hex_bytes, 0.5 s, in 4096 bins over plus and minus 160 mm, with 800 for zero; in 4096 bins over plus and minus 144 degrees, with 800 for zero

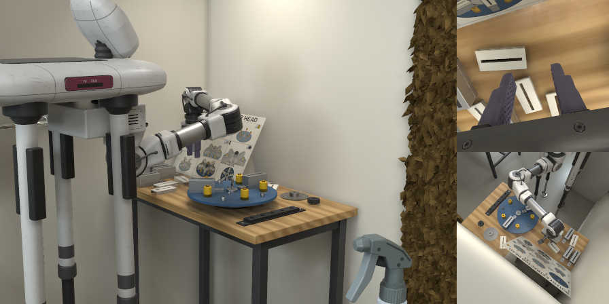R -128 471 2303, 0 100 0, 61 0 -80, 41. Base. Camera 595, 0 20 98, 100 -1 0

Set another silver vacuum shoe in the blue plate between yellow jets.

68F20296280380280F9F6800800800
